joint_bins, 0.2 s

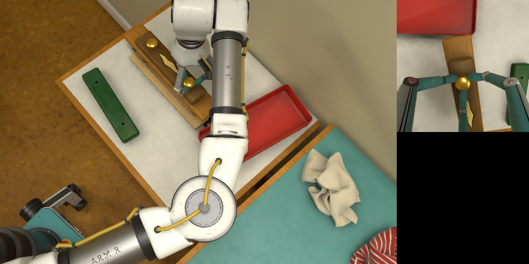R joints 100 32 -89 69 -88 95 86, 653 -134 136, -1 0 -100, -67 74 1, 23, tips 0 -18 199, 16 8 199, -15 9 199. Torso joints 281. Camera 314 -411 1018, 27 18 -94, 64 -76 3

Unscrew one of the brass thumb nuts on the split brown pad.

127 129 130 129 126 128 42 12 128 128 128 128 128 128 128 128 128 128
